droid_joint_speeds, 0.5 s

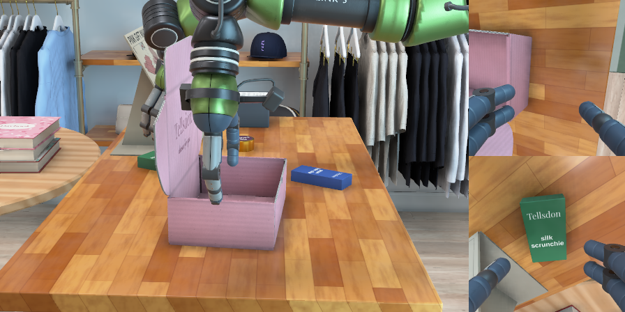R joints -3 19 58 -40 -91 -48, 576 -284 89, 21 -12 -97, 49 87 0, 73, tips 0 -46 145, 12 45 147, -12 44 146. L joints 3 -5 101 -20 -93 -99, 431 227 147, -3 -34 -94, 8 94 -34, 64, tips 0 41 145, 12 -40 147, -12 -40 146. Torso joints 815. Base. Camera 370 1125 422, 4 -96 -27, -100 -5 0

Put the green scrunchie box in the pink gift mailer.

[0.00, 0.02, -0.05, 0.00, 0.02, 0.02, 0.42, 0.000, 0.000, 0.000, 0.000, 0.000, 0.000, 0.000, 0.000, 0.000, 0.00, 0.00, -0.01, 0.00, 0.00, 0.00, 0.49, 0.000, 0.000, 0.000, 0.000, 0.000, 0.000, 0.000, 0.000, 0.000, 0.000, 0.000, 0.000, 0.000]
